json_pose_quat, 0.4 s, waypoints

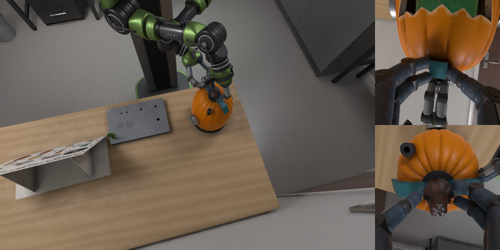R 481 190 256, 0 0 -100, -91 -42 0, 43, tips 0 -30 145, 12 30 147, -12 29 146. L 406 160 217, 91 22 -34, -23 97 0, 18, tips 0 19 145, 12 -18 146, -12 -15 146. Base. Camera 851 -20 959, -35 9 -93, 23 97 1
{"right": {"position": [0.481, 0.190, 0.256], "rotation": [0.002, 0.841, -0.541, 0.000], "gripper": 0.043, "thumb": [0.000, -0.030, 0.145], "index": [0.012, 0.030, 0.147], "middle": [-0.012, 0.029, 0.146]}, "left": {"position": [0.406, 0.160, 0.217], "rotation": [0.570, -0.096, 0.813, 0.069], "gripper": 0.018, "thumb": [0.000, 0.019, 0.145], "index": [0.012, -0.018, 0.146], "middle": [-0.012, -0.015, 0.146]}, "base": [0.000, 0.000, 0.000]}

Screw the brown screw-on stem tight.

{"right": {"position": [0.481, 0.189, 0.254], "rotation": [0.002, 0.587, -0.810, 0.001], "gripper": 0.035, "thumb": [0.000, -0.028, 0.145], "index": [0.012, 0.023, 0.147], "middle": [-0.012, 0.026, 0.146]}, "left": {"position": [0.407, 0.160, 0.216], "rotation": [0.570, -0.096, 0.813, 0.068], "gripper": 0.003, "thumb": [0.000, 0.008, 0.142], "index": [0.012, -0.006, 0.141], "middle": [-0.012, -0.009, 0.144]}}
